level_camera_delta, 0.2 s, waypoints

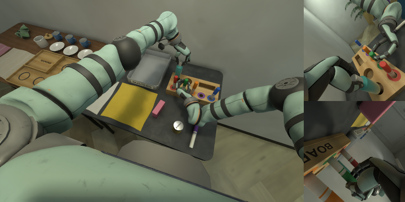R 169 516 404, 39 4 92, -92 -1 39, 15, tips 12 26 104, 17 53 105, 4 54 105. L 146 467 497, 0 100 0, -95 0 31, 13, tips 13 -25 105, 17 -50 106, 4 -51 105. Base. Head 17 57. Camera 639, -1 87 50, 100 2 0

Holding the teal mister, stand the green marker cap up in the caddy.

R500500500500501501508t500495500i500505500m500505500 L501500499501500499487t501481493i501513495m500506498 B500501500
